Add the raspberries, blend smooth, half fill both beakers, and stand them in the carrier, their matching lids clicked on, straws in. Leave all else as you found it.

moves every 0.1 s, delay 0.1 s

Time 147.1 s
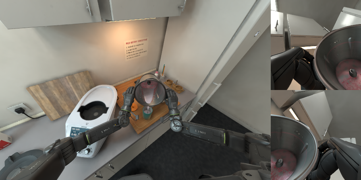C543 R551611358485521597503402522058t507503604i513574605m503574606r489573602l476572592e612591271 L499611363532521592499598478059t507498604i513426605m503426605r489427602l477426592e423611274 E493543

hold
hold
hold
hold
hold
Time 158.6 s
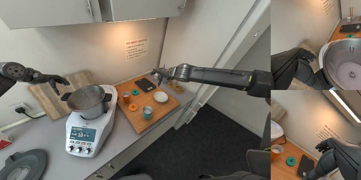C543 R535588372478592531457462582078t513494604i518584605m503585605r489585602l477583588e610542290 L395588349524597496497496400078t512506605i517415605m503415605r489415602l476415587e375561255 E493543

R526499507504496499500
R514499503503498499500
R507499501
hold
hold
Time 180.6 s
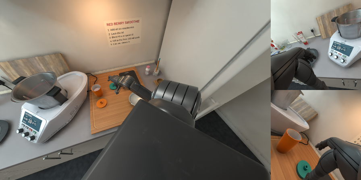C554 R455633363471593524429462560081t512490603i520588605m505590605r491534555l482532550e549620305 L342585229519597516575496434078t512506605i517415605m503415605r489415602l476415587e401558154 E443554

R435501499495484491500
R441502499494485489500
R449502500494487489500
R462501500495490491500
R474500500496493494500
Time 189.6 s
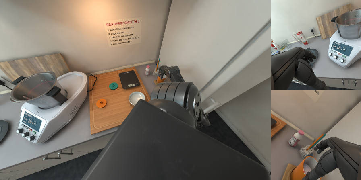C554 R554636396497596528497472596068t512493604i519576606m505572605r492533555l482533550e574610289 L341585229519597516575496434078t512506605i517415605m503415605r489415602l476415587e401559154 E443554

R442499471508487501500i500489500m500495500
R441504471505486500500t500506501i500499500
R440507472502486500500t500517502i500497500m500494499r500501498l500500499e489507487
R440509472500486500500t500504500i500497500m501499500r500501500l500500501
R440509472499486500500t500505499r500500501l500500501e494504498
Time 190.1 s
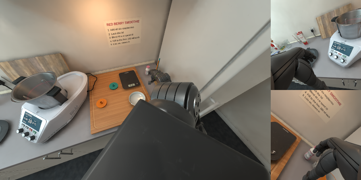C554 R529635384491592537479462590052t512500606i519566605m505563605r492534555l482533550e568615279 L341585229519597516575496434078t512506605i517415605m503415605r489415602l476415587e401559154 E443554

R440510472499486500500t500504499e497502502
R440510472499486500500t500508499
R441510472498485499500t500510500
R441510472498485499500t500503500i500498500m500498500l500500499
R440510472498486499500t501511499i500494499m499494499r500500498l500500498
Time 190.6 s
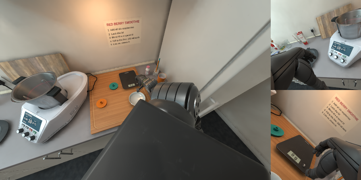C554 R503639372485593534461463584040t512510605i519562605m506563605r492534556l482533551e564617279 L341585229519597516575496434078t512506605i517415605m503415605r489415602l476415587e401559154 E443554

R440510472498486500500t500504500i500501500m499500500r499500500l501500500e486508513
R440510472499486500500t500507499i500499500m500499500r500500499e486507517
R441510472499485500500t500499500i500503500m500503500r500500501l500500501e483507517
R441510472498486499500e475509514
R441510473498486499500m500502500e470510513
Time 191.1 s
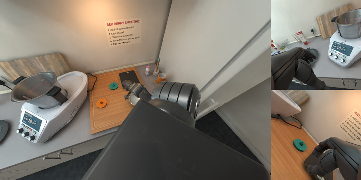C554 R478643361480594529445465575030t513518604i519560605m505561605r492534555l482533550e557621283 L342585229519597516575496434078t512506605i517415605m503415605r489415602l476415587e401558154 E443554

R440510473497486498500
R440510473496486497500
R440510473494486494500
R441511474492486492500
R445510476491487490500e456501532
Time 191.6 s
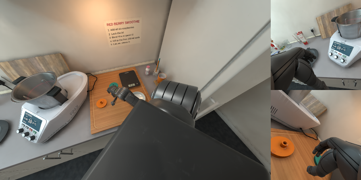C554 R452648349479596520429471564033t513516604i519562605m505562605r492534556l482533550e542625289 L342585229519597516575496434078t512506605i517415605m503415605r489415602l476415587e401558154 E443554

R452510480491489490500e460497533
R464507485493491491500e467496527
R476505490495494494500
R488503494
R496501497
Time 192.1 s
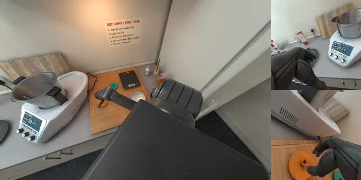C554 R433652340490599507417488555033t513516604i519562605m505562605r492534556l482533550e527625299 L342586229519597516575496434078t512506605i517415605m503415605r489415602l476415587e402558154 E443554

R500500499499499500500
hold
hold
hold
R503505501
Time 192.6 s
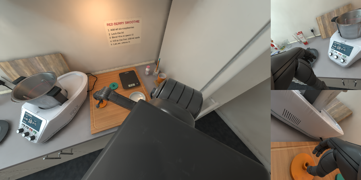C554 R431652339491599506416489554033t513516604i519562605m505562605r492534556l482533550e525625300 L342585229519597516575496434078t512506605i517415605m503415605r489415602l476415587e401558154 E443554

R504510501500501499500
R504516501
R503519501
R502517501
R502513501t500503500i500498500m500498500
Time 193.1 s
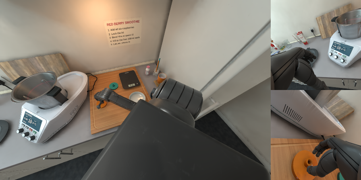C554 R432657340492600506417490554033t513516604i519562605m505562605r492534556l482533550e525625299 L342585229519597516575496434078t512506605i517415605m503415605r489415602l476415587e402558154 E443554

R501508500t500505500i500496500m500496500
R501504500m500496500
Rt500504500i500496500m500496500
Rt500504500i500496500m500496500
Ri500496500m500496500
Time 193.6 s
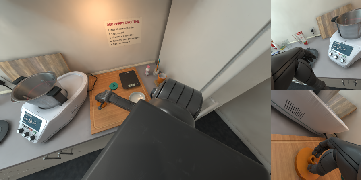C554 R432661340492599506417490554024t513521604i519558605m505558605r492534556l482533550e526625299 L342585229519597516575496434078t512506605i517415605m503415605r489415602l476415587e402558154 E443554

Rt499504500i500496500m500496500
Rt500499500i500501500m500496500
Rt500499500m500495500
R504496501500500501500t501507498i500497499m500498499
R508492503501501502500t502519494i499491498m500495497r500500498l500500498
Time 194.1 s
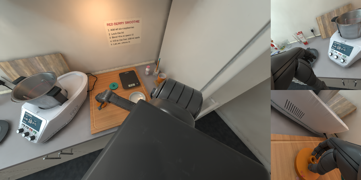C554 R432661340492599506417490554020t513522605i520556605m505553605r492534556l482533550e526625299 L342585229519597516575496434078t512506605i517415605m503415605r489415602l476415587e402558154 E443554

R517486507503502504500t501520494i499491498m500495497l501500498
R527483511505504506500t501514496i499492498r500500497
R540480516506506508500t501516495i499490497m500493497l501501498
R550480521507508510500t502519493i498489496m499491496r500500498l501500498
R558481524507509509500t503522492i498488496m499490496r500500498l500500498
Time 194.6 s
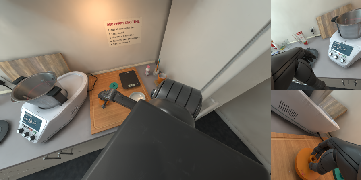C554 R440655343486598511420482557016t512525604i520555605m505553605r492534553l483533548e534625297 L342586229519597516575496434078t512506605i517415605m503415605r489415602l476415587e402558154 E443554

R561482526506510508500t504524490i498487495m499489495r500500498l500500498
R562484527505510505500t504527488i498485495m500488494r500500498l500500498
R561486528503510503500r500500498
R561487528501510501500t503526489r500500498l500501498
R562487528501510500500r500501498
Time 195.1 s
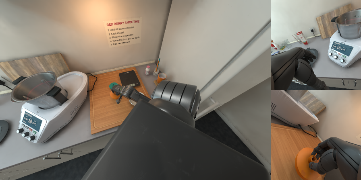C554 R464648354478595521431470565015t513526604i520555605m505553605r492533550l482533545e555621293 L342585229519597516575496434078t512506605i517415605m503415605r489415602l476415587e401558154 E443554

R562487528500511500500
R562487527501511500500
R562487527500511499500
R562487527500510499500r499501499l500501499
R562487528500510499500
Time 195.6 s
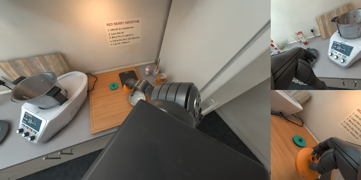C554 R489642366481595524442469575015t513526604i520554605m505553605r492534548l482534544e571612292 L342585229519597516575496434078t512506605i517415605m503415605r489415602l476415587e401559154 E443554

R562487528500511500500
R562487528501511500500
R562487527501511500500
R561487527501510500500
R561487527500510499500
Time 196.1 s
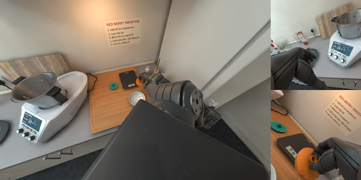C554 R515637378485595527453469583015t512526604i520554605m505553605r491535547l482535543e582601290 L341585229519597516575496434078t512506605i517415605m503415605r489415602l476415587e401559154 E443554

R561488528499511499500
R561488528497511498500e510485505
R562489529494511497500e502495507
R561491528491510496500e496503511
R556493526489509496500e497499518
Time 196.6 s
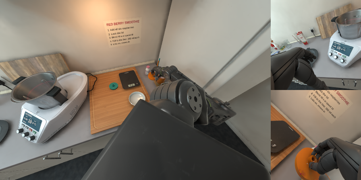C554 R541632390490596525466473590015t512526604i520554605m505553605r491535547l482535543e588593292 L341585229519597516575496434078t512506605i517415605m503415605r489415602l476415587e401559154 E443554

R548494522489508496500e499493522
R537496517490507497500e498494520
R527497512493505497500e495501515
R515498506496503498500e494505509
hold
